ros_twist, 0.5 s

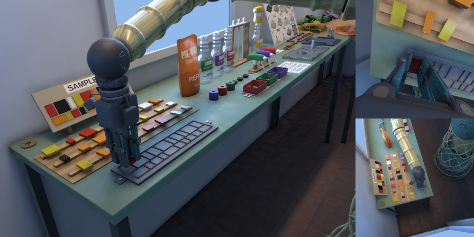R 788 -5 46, 0 -1 -100, -59 -81 1, 25. Camera 607 586 414, 8 -90 -43, -100 -5 -7

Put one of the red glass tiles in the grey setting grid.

twist: {linear: {x: 0.000, y: 0.009, z: -0.007}, angular: {x: 0.01, y: -0.01, z: -0.01}}
gripper: {position: 0.020}
